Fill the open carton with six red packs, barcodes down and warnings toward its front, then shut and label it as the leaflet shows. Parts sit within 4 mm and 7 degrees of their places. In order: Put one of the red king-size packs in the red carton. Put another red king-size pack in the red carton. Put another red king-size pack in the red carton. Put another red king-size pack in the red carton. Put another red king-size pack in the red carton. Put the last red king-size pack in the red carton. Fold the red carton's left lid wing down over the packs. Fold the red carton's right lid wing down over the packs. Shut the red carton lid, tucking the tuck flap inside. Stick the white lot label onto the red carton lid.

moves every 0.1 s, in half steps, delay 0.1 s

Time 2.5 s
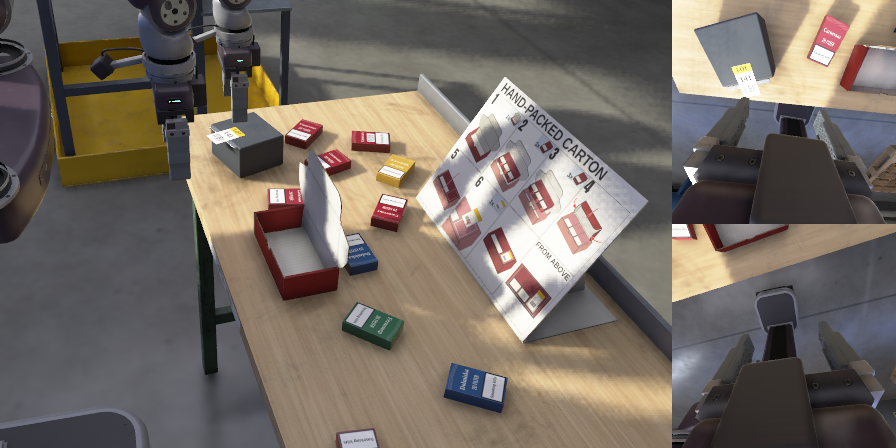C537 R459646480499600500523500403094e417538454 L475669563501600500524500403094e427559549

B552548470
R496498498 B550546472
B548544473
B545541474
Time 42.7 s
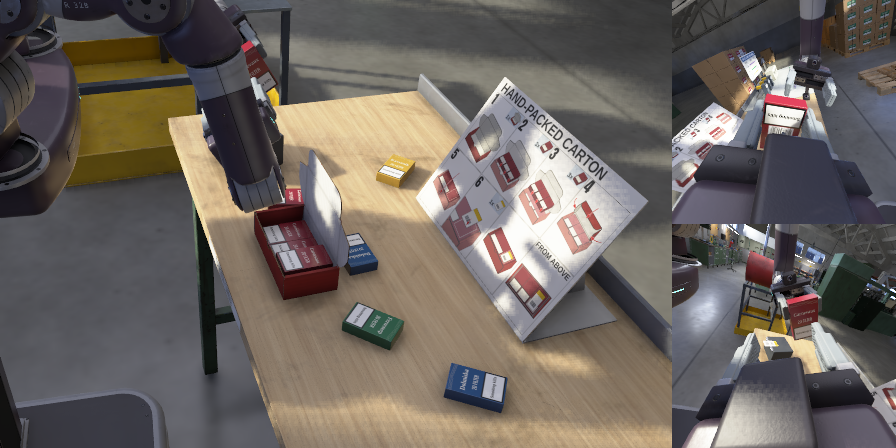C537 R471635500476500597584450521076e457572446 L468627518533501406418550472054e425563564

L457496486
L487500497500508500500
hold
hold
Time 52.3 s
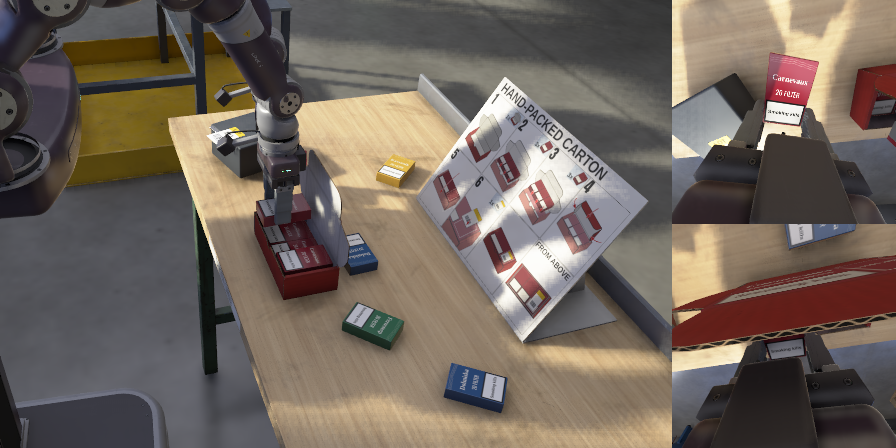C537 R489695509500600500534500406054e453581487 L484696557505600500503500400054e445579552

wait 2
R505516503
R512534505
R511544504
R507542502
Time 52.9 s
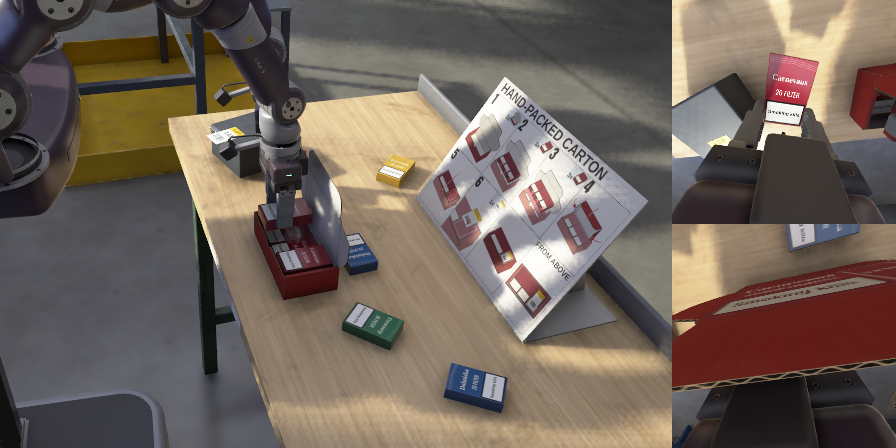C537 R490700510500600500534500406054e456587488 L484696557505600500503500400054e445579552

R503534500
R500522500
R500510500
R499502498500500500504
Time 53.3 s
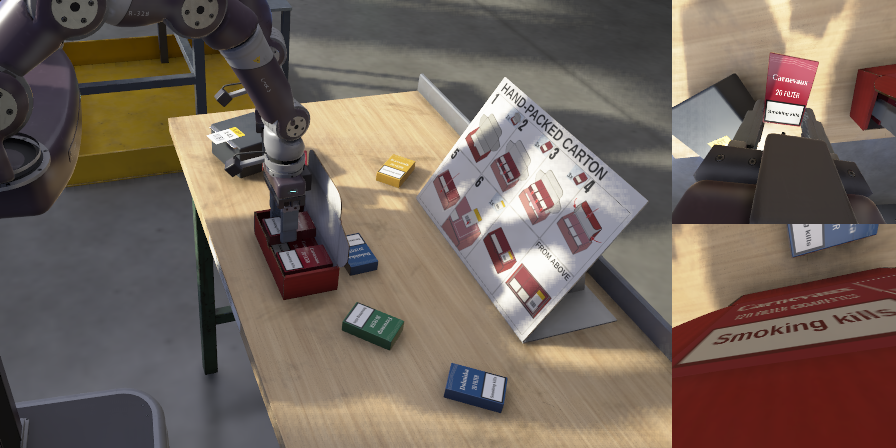C537 R491707510500600500534500406054e457592489 L484696557505600500503500400054e445579552

hold
hold
R497498500
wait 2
R499496498
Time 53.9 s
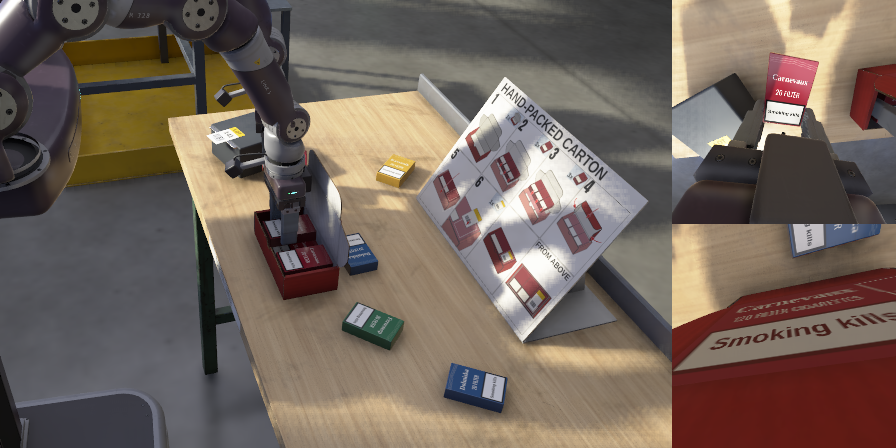C537 R491707510500600500534500406058e457592489 L484696557505600500503500400054e445579552

R499476498
R499456496
R503462485
R510480471500500500462
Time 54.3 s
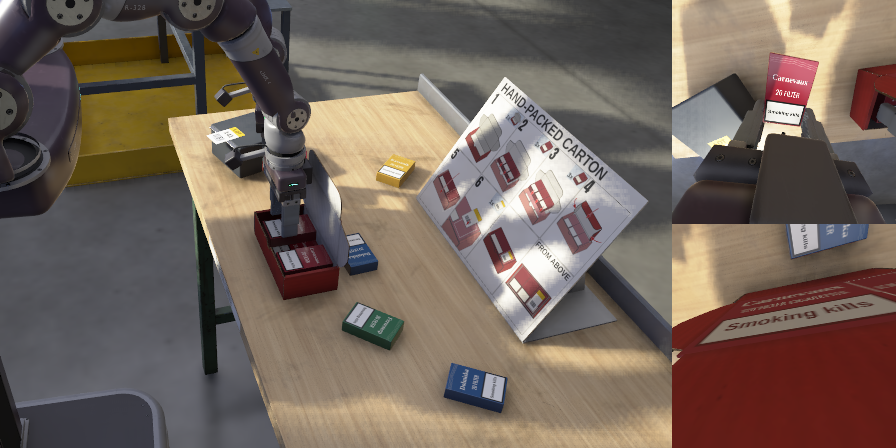C537 R492701509500600500534500406058e456587487 L484696557505600500503500400054e445579552

R519498453
R524506444
R514506460
R503502485
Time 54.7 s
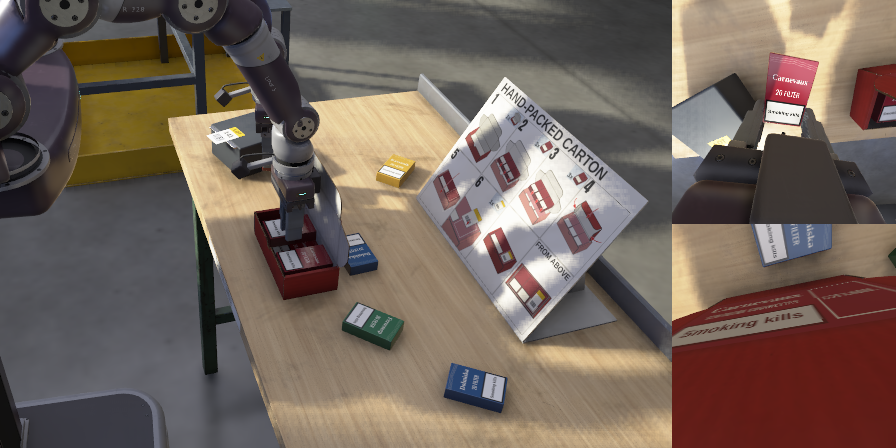C537 R496702500500600500534500406020e459587481 L484697557505600500503500400054e445579552

hold
R497498500500500500480
hold
hold
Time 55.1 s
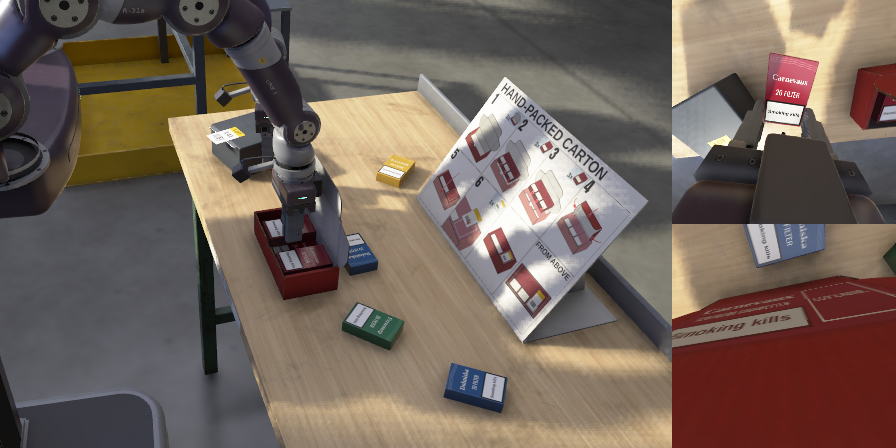C537 R496702499500600500534500406000e459587481 L484696557505600500503500400054e445579552

hold
hold
R497506500
R497516500
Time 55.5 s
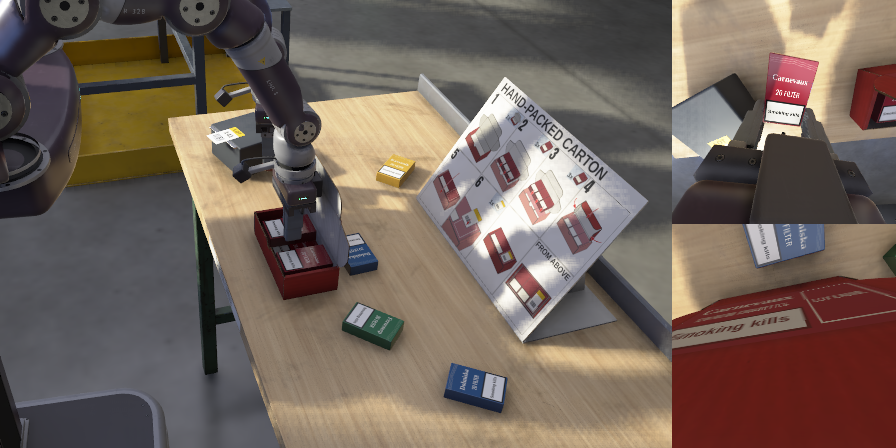C537 R496703499500600500534500406000e459587481 L484696557505600500503500400054e445579552

R498522501
R500520500
R499514496
R501508492
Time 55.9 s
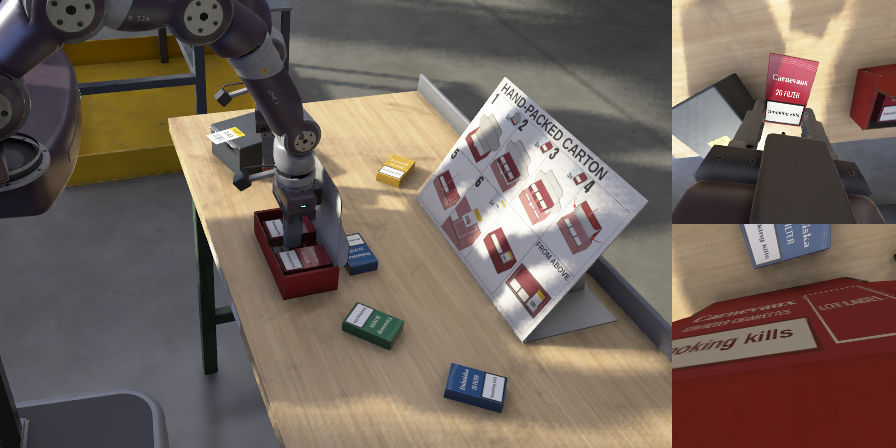C537 R496707499500600500534500406000e460591482 L484696557505600500503500400054e445579552

R504504486
R504500483
R503498487
hold
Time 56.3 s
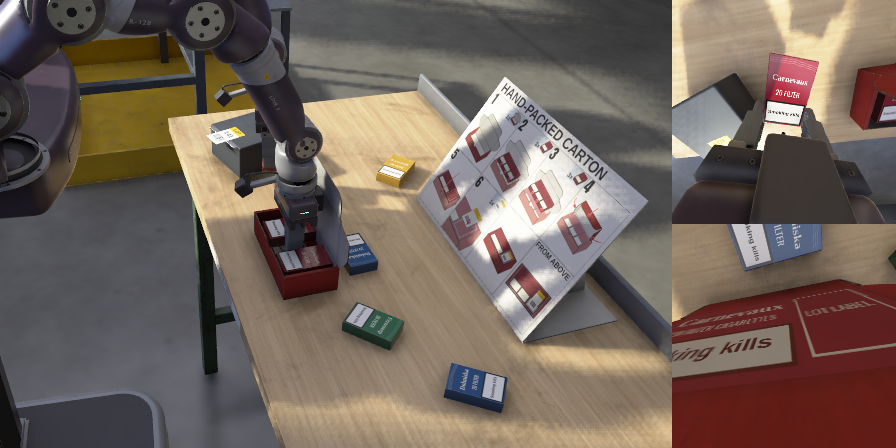C537 R497707496500600500534500406000e461592480 L484696557505600500503500400054e445579552

hold
hold
R499498493
R501498489
R501498492
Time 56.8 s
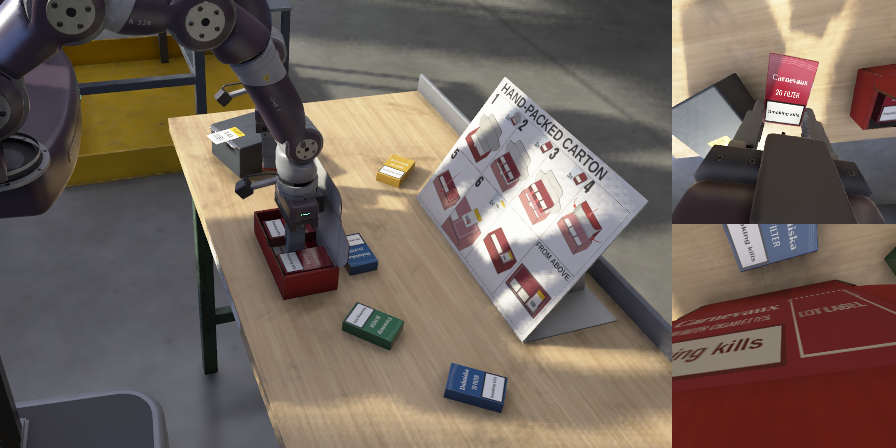C537 R497707495500600500534500406000e462591479 L484696557505600500503500400054e445579552

R499498498
R491498518
R484498537
R485498538
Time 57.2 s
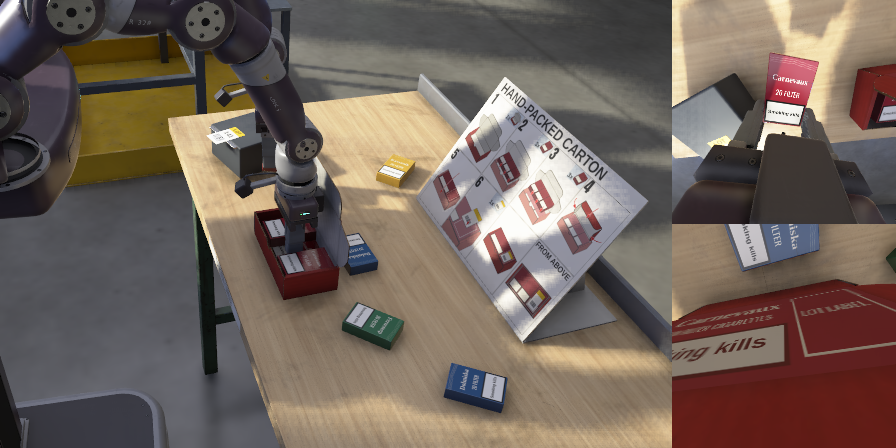C537 R496707500500600500534500406000e461592482 L484696557505600500503500400054e445579552

R489498527
R491498518
R492500515
hold
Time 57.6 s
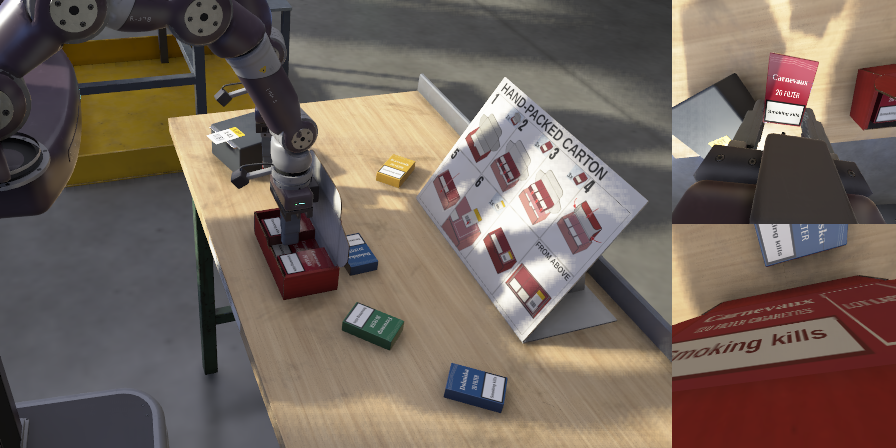C537 R494707504500600500534500406000e459592485 L484696557505600500503500400054e445579552

R497494503
R493464498
R487440490500498500500
R477444459500482500500
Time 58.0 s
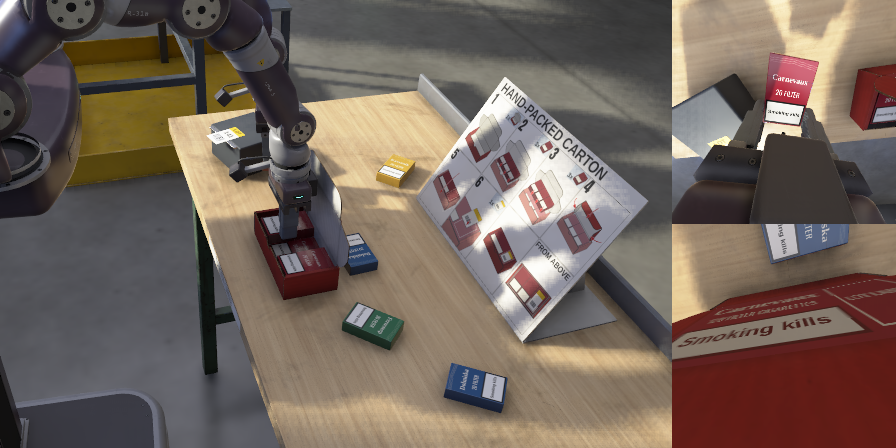C537 R493701504500600500535500406000e457586484 L484697557505600500503500400054e445579552

R470462426500462500530 L494494492
R479470416500448500500 L474482462502494499500
R496468417497440500500 L456470428502490499500
R511466423497438500500 L447466408500488500500
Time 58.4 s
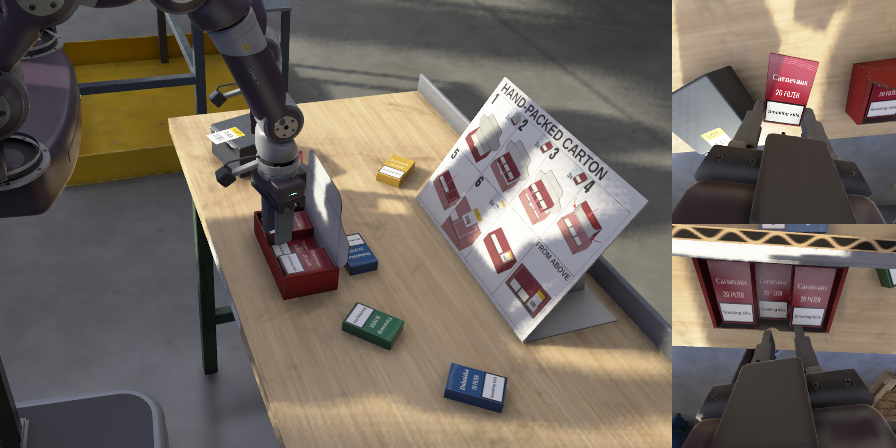C537 R490694488500600501564500423030e455576474 L479693550506600501506500400054e443575547

R519468429497436500500 L451468403498486501500
R529468437497436500500 L464474400498484501500
R535466442497436500500 L478482396500484500500
R545464445497434500500 L500492393500484500500
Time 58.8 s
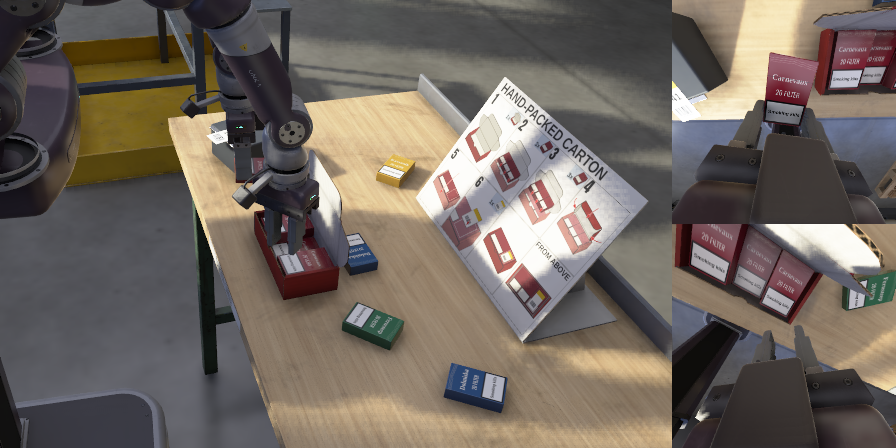C537 R497686473500600501594500466030e456572465 L471688526506600502519501402054e438568533

R550464448497432500500 L521502394498484501500
R561464455497432500500 L541512399498486501500
R570464463497432500500 L554520406498486501500
R586466481499438498500 L562524412497486500500
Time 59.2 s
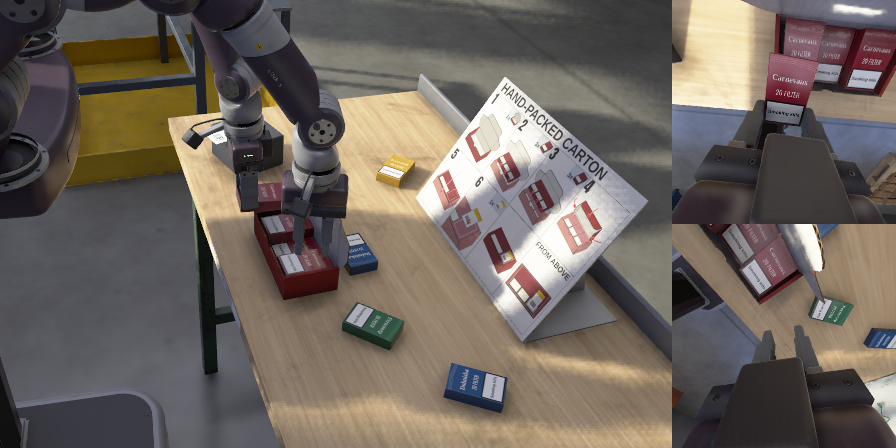C537 R509680465500600500600500509030e460572459 L479690507505600503528501404054e440576519

R588470497499448498500 L563524422499488498500
R556482505499468498500 L540516451499492498500
R518492503
R497496503
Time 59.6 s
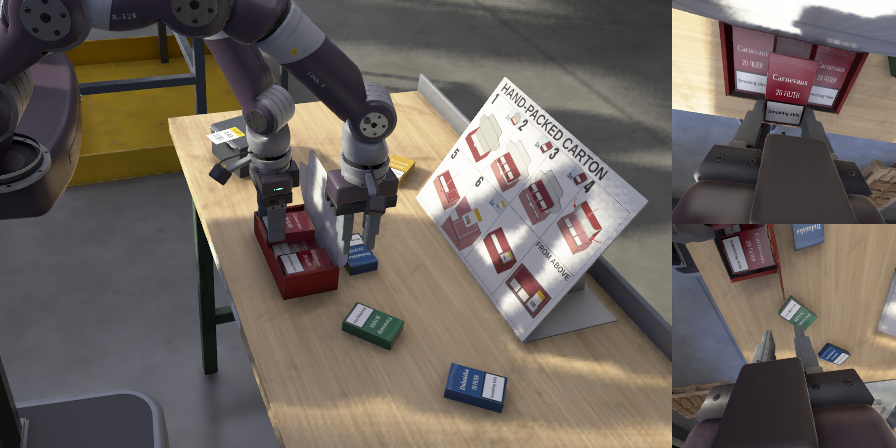C537 R522677464500600500594500534030e465577459 L488694496504600503534501406054e443585514

hold
L498498501499500498500
hold
hold
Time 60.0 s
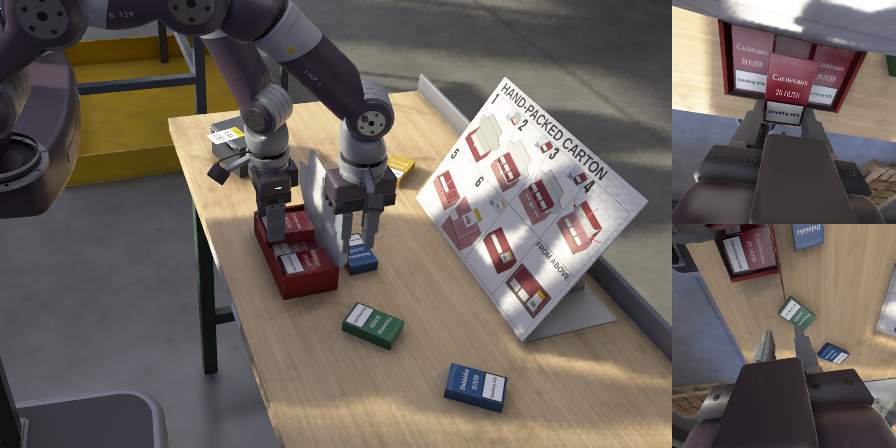C537 R521676464500600500594500534030e465577458 L488694496505600502534500406054e443585514

hold
hold
hold
R495496504 L497496503
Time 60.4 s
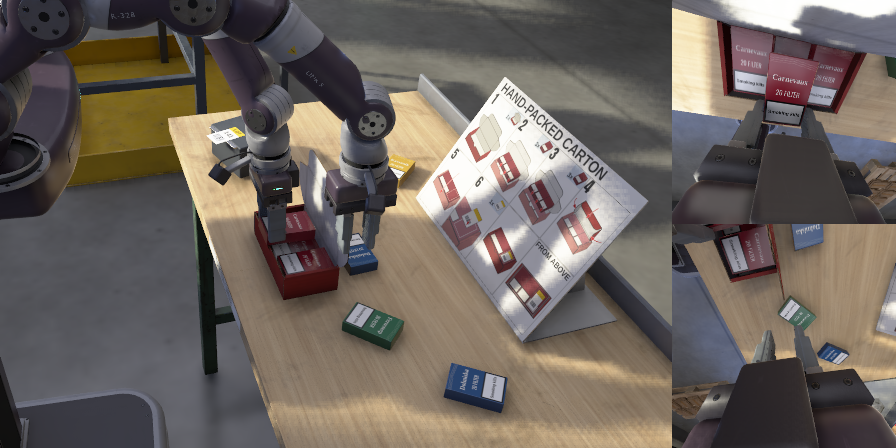C537 R521676464500600500594500534030e465577459 L488694496505600502534500406054e443585514

L497496503
R498498504
hold
hold
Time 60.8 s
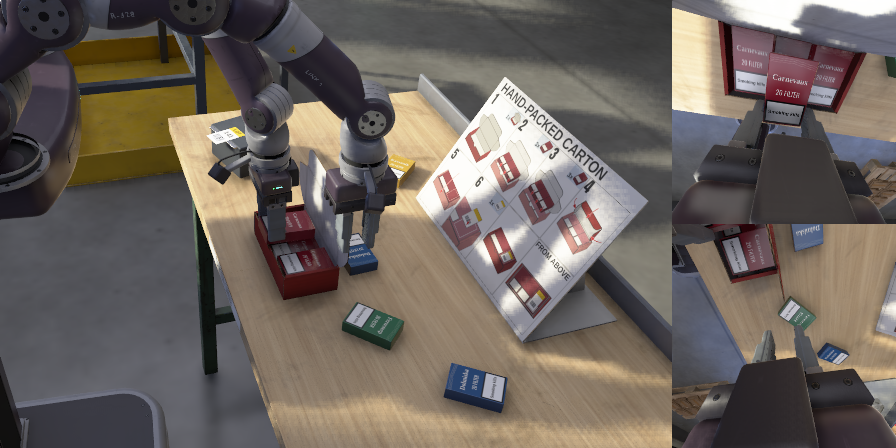C537 R521676465500600500594500534030e465577459 L488694497505600502534500406054e443584514

hold
R489468525 L503504503489500496500
R486448548 L509508505479500494500
R483482561 L514508507475500492500
R483532558 L514508507477500491500
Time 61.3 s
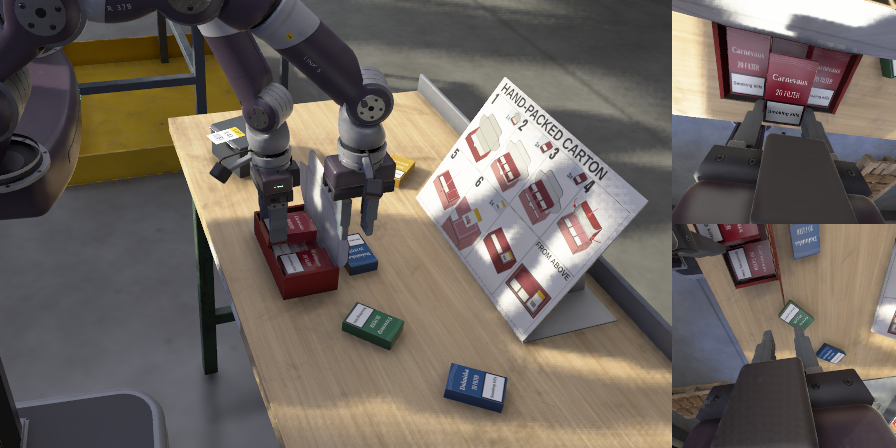C537 R520670471501600500594499533030e462573463 L489695497507599493534491406054e444584518

R490538535 L511518507484498493500
R496514511 L505524503
R497500500 L498516504
L492506506503500500500
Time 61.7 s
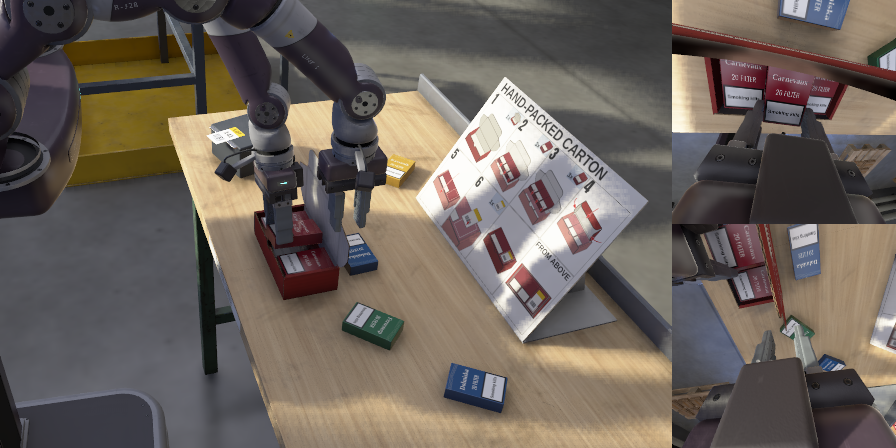C537 R518676477500600500594500533030e463576465 L492699498511598484534481408054e445587520

L494504505517502504500
L498508501529500510500
L504510499528500508500
L507512499517500504500
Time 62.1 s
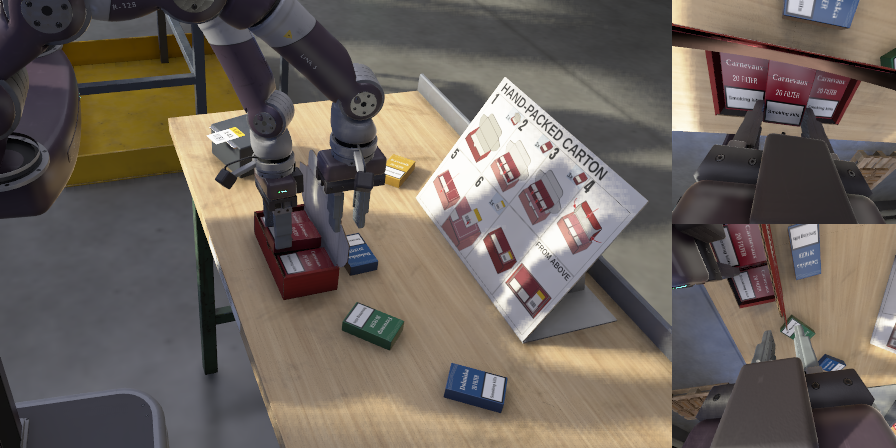C537 R518676477500600500594500534030e463576465 L491701498506600496534494406054e446591516

L503508500508500501500
L498502501503500500504
hold
hold
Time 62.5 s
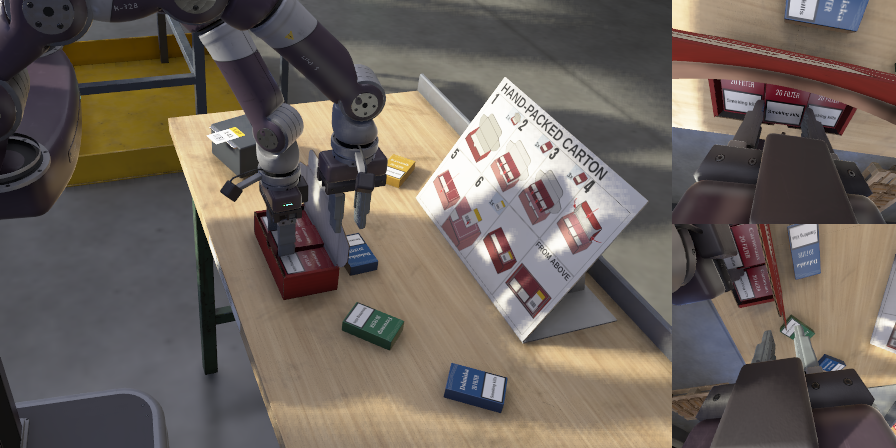C537 R518676477500600500594500534030e463576465 L492703498505600502534500406058e446593514

hold
L498498501
hold
L496494501
L492480499
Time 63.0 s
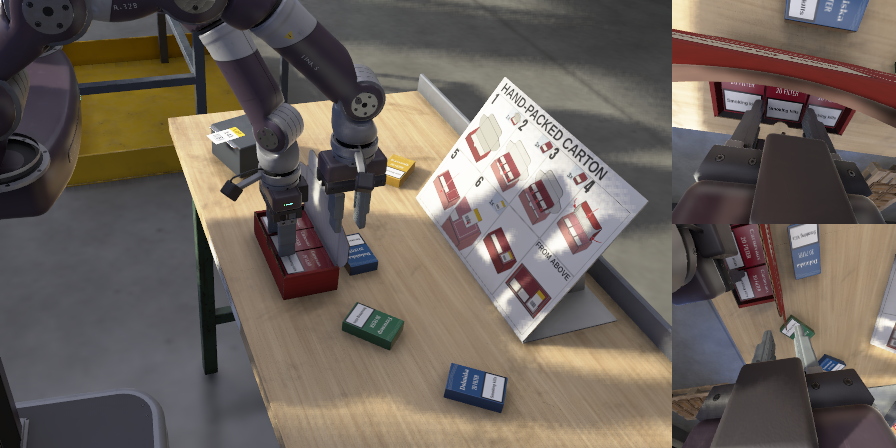C537 R518676477500600500594500534030e463576465 L492702498505600502534500406058e446593514

L486460502500504500500
L474438522500522503500
L462422545498544504472
L456416557498556507500
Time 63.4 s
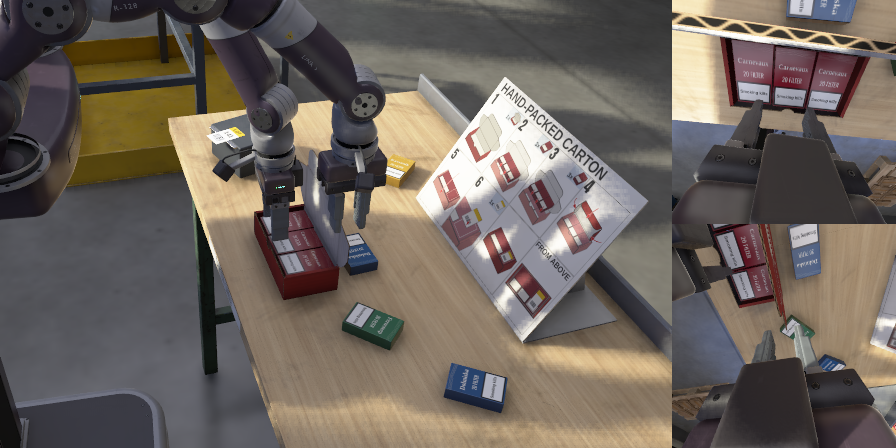C537 R518676477500600500594500534030e463576465 L487691502504600501518500402044e443580518

R497498503500500500500 L459416560499562508500
L467422561500566510500
L477430560503568510500
L494446559503572510500
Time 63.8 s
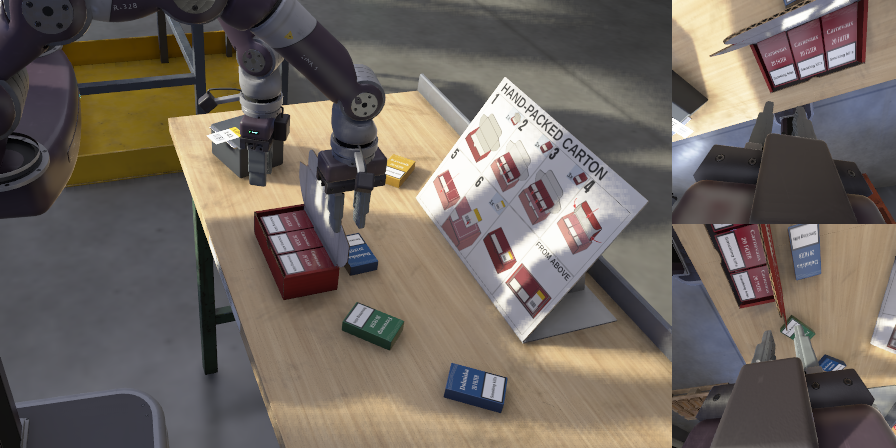C537 R518676477500600500594500534030e463576465 L481675515499600500472500404030e437566527

L512464558505576509500
L536484556505580509500
L556502552506580508500
R498498501 L572520547508580506500
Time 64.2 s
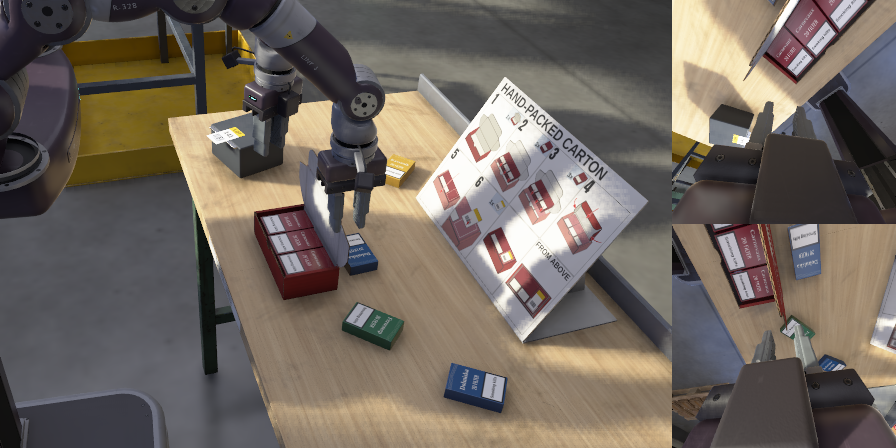C537 R518676477500600500594500534030e463576465 L488671526495600505425499434030e440568532

L577530540508574504500
L553522526506548501500
L523508512504520499500
L503500503502506499500
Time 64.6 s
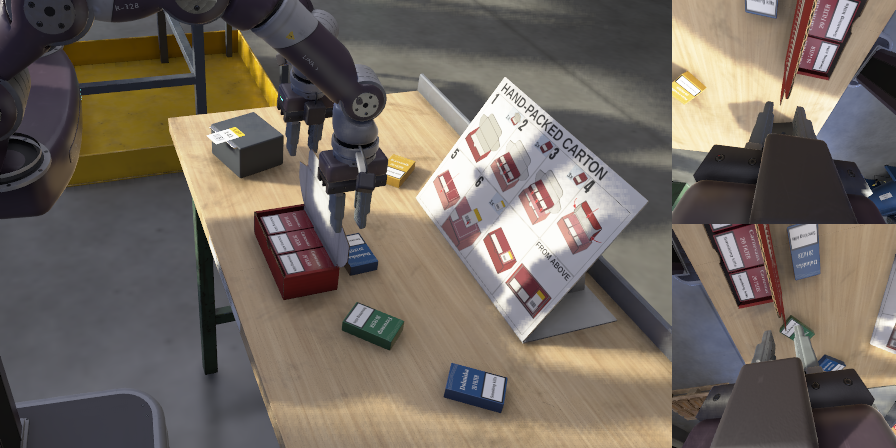C537 R518676477500600500594500534030e463576465 L500675532495599511406499465030e446577533

hold
hold
hold
hold
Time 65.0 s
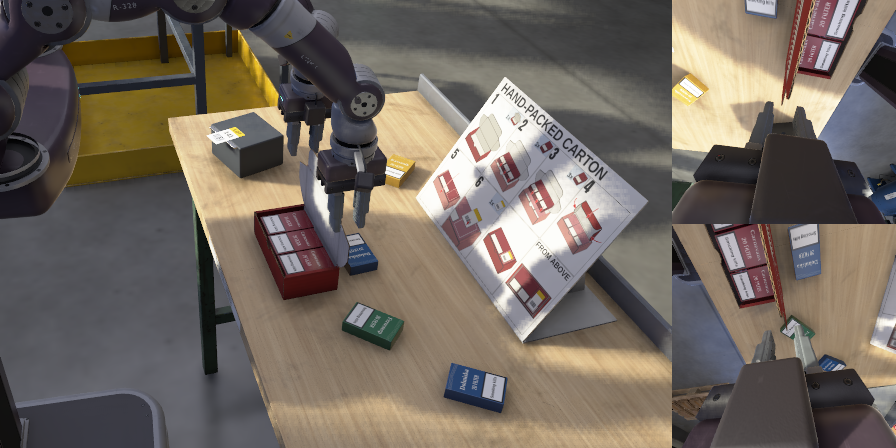C537 R518676477500600500594500534030e463576465 L500675531495599511406499466030e446577533

hold
R497498500 L498498501
hold
L497500500
hold
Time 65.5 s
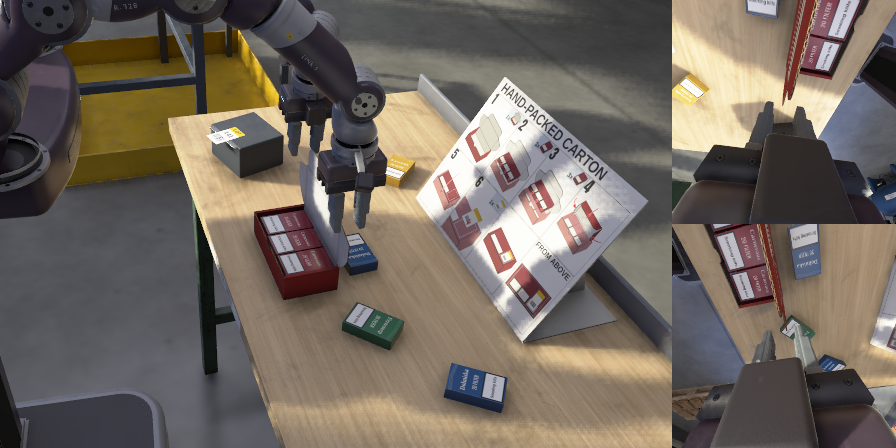C537 R518676477500600500594500534030e463576465 L500675531496599511406500466030e446578533

hold
L498498501
R498504504 L500504500
R499518511500498500500 L502516499
R499532514 L502530496
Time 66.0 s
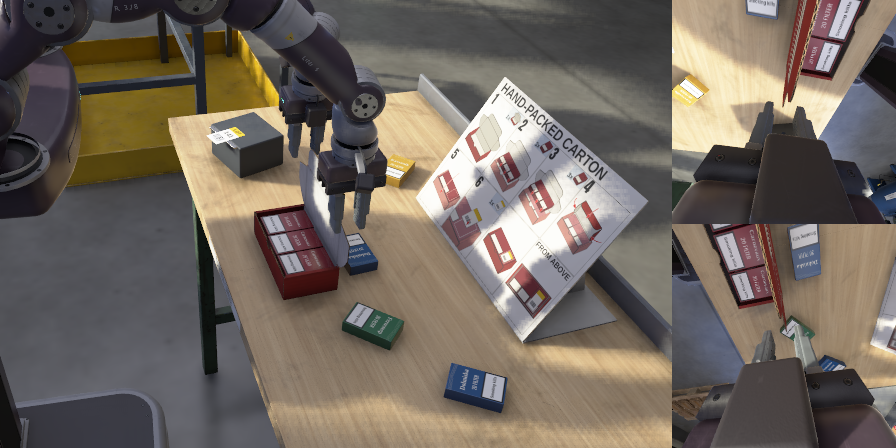C537 R518678478500600500594500534030e464578466 L500677531495599511406500466030e447579533

R498544507 L500542497
R498536501 L498536501
R497518500 L496518501
R496502501500500500470 L496502501500500497470
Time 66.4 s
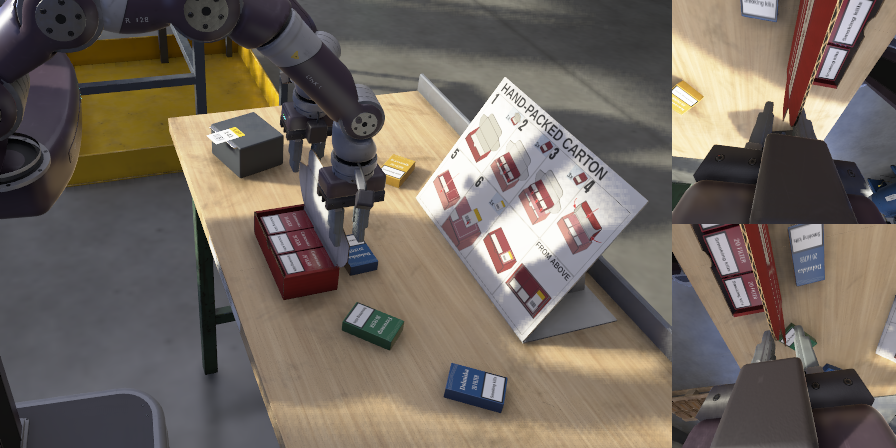C537 R519685479500600500594500534030e466583467 L501684531495599511406499466030e449584532

hold
L497498500500500500500
hold
hold
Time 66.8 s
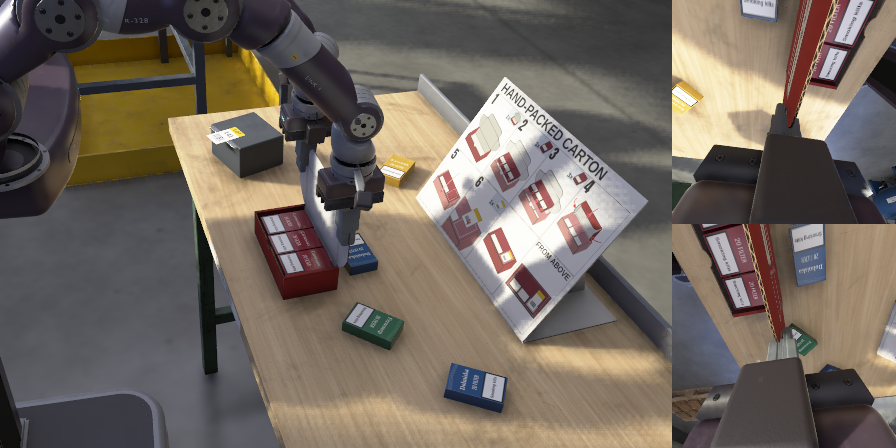C537 R518685479499600500594501534001e466583467 L500684531496599511406500466001e449584532

hold
R494498499500520497500 L494498499500484500500
R486498499500556497500 L489498496500456500500
R482498500500582500500 L486498493500434500500
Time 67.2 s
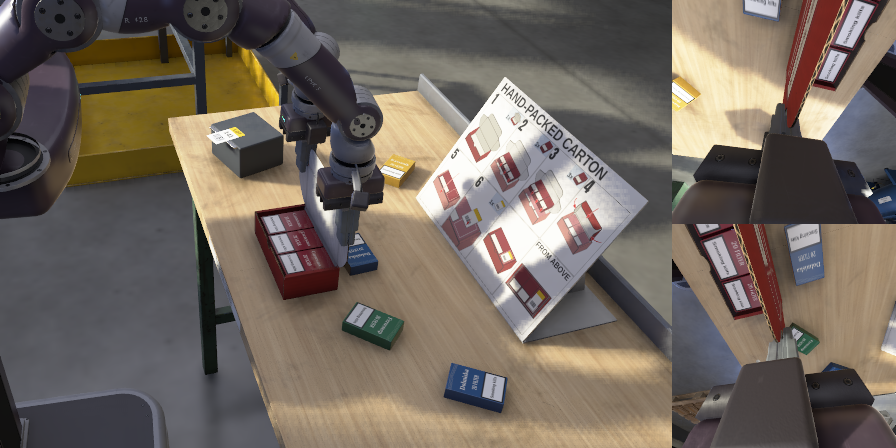C537 R517685478500600500599500517001e465582467 L500684531494599511412500453001e449584532

R478498502501590502500 L485498492500426500500
R478498505500590500500 L487498490500426500500
R481498508500588500500 L488498489501426502500
R482498510503588500500 L490498488501428502500
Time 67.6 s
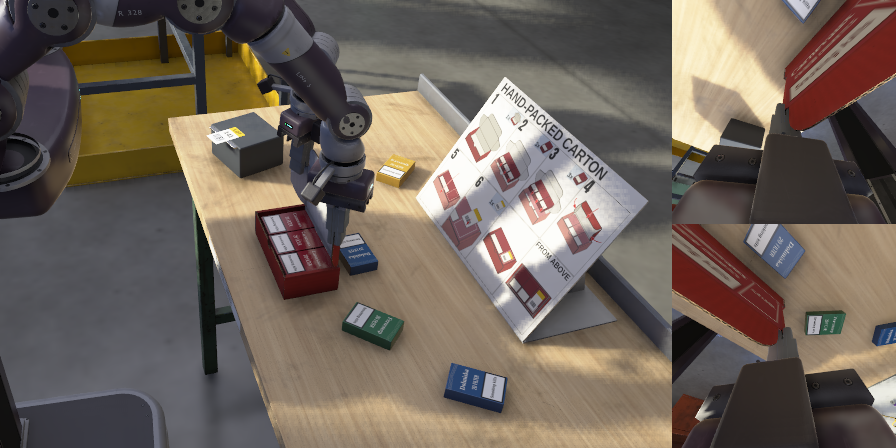C537 R513685479500600499588500453001e464580467 L498684528490599506449500414001e449584532

R482498513503588500500 L491498486500428500500
R484498516503588500500 L493498485500428500500
R488498517503588500500 L496498485500428503500
R491498518502586499500 L498498486498430501500
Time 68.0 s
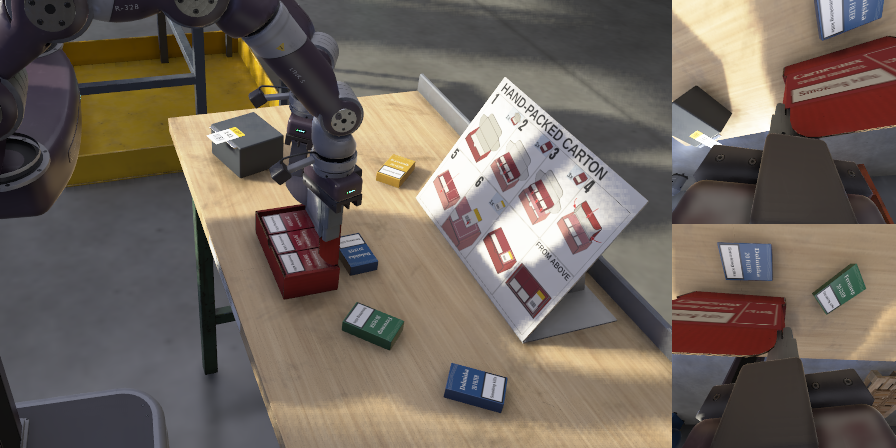C537 R511685482500600500542500409001e462579469 L497684525489599501499500400001e449584533

R493498519502586499500 L498498486498430501500
R494498515502568499500 L498498488498444501500
R496498508502534499500 L498498494498472501500
R498498504502508499512
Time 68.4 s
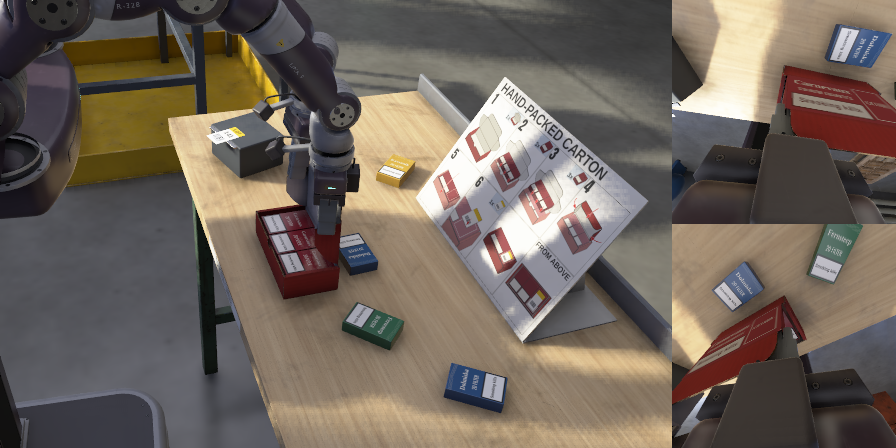C537 R510685484500600499496499400001e462579471 L497684523489599496537500407001e449584533

R498498501
hold
hold
R499484496500482500500
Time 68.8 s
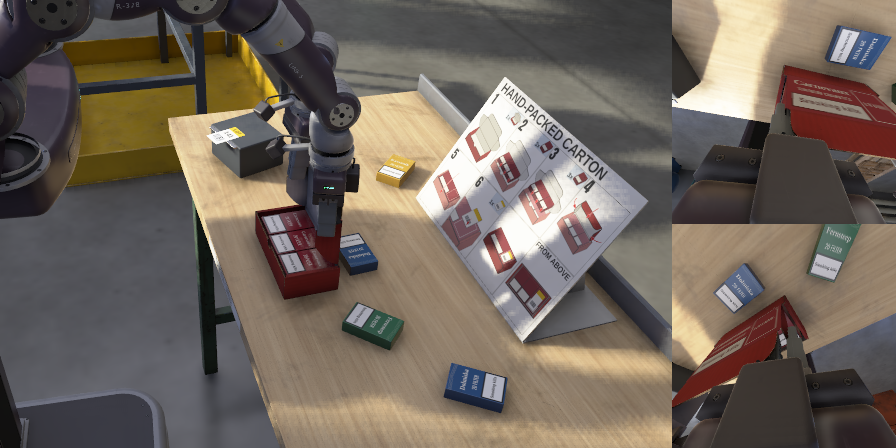C537 R510685484500600500497500400013e462578471 L497684523489599495537500407001e449584533

R500458487500448500500
R505452475500416500500
R512468464500396500500
R519484461502388499487
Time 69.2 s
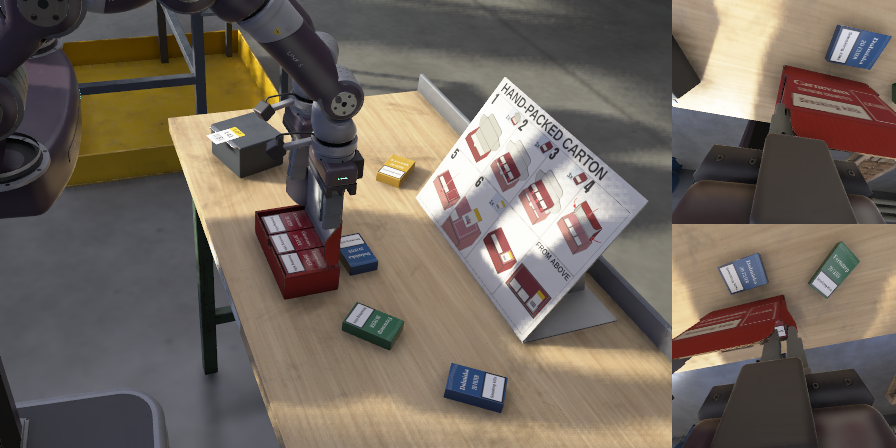C537 R512678480500600500549500413013e461574467 L497684523489599495537500407001e449584533

R523494465506388498500
R525502474513390497500
R524510485522392498500
R513524494524406498500
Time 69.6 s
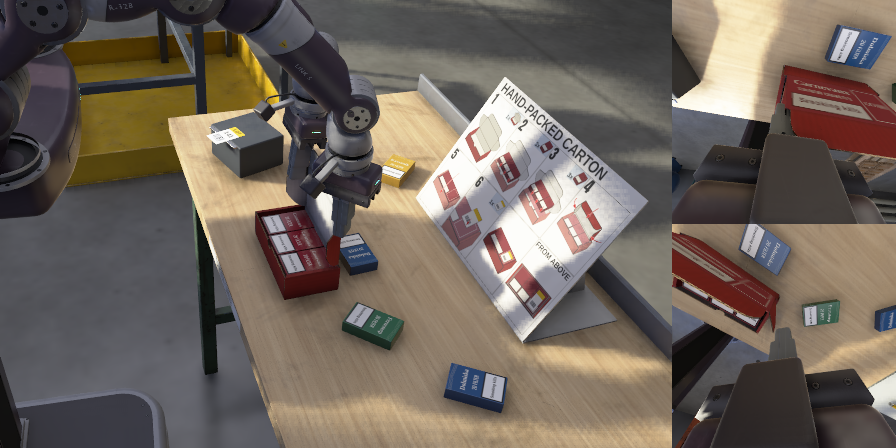C537 R517679474498599511597505475000e465577461 L497684523489599495537500407001e449584533

R496544501520432499500 L498500501
R477546514513460500500 L498502501
R466526525506482498500 L496504501
R469506526 L496506501
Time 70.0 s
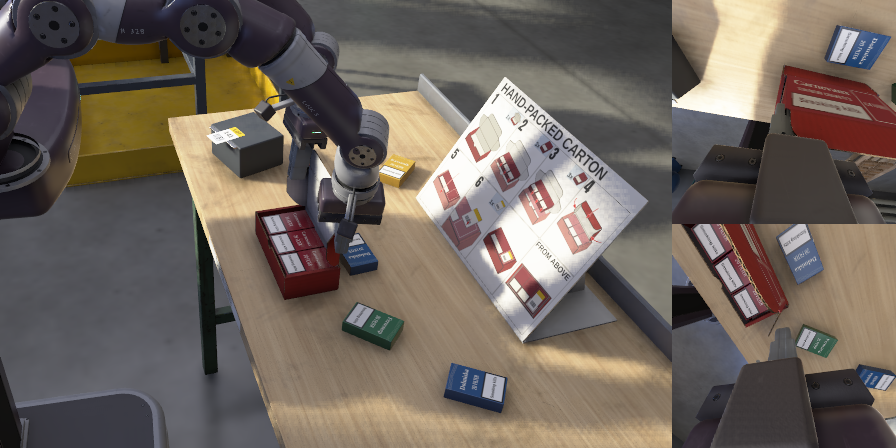C537 R514687476493598520599506509000e467583459 L497684523489599495537500407001e449584533

R482498515
hold
hold
hold
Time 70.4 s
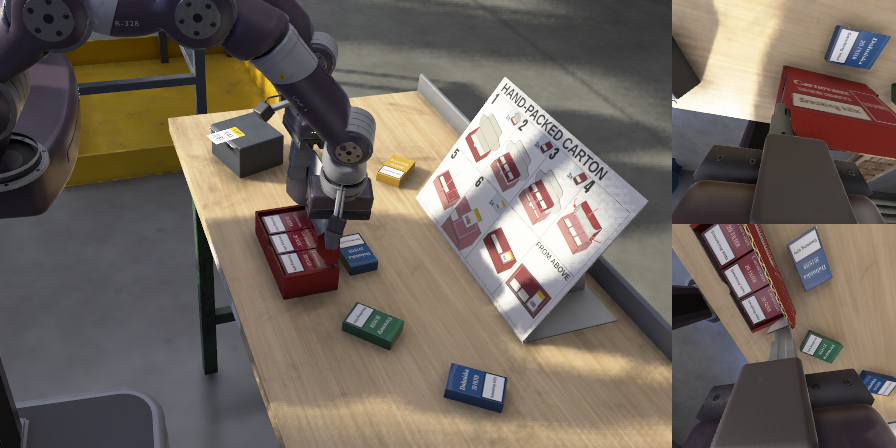C537 R512686478493598520599505510000e466582460 L497684523489599495536500407001e449584533

hold
R491502502 L492508499504498492500
R484506503 L485512497507498481500
R480506501 L479514497509500477500
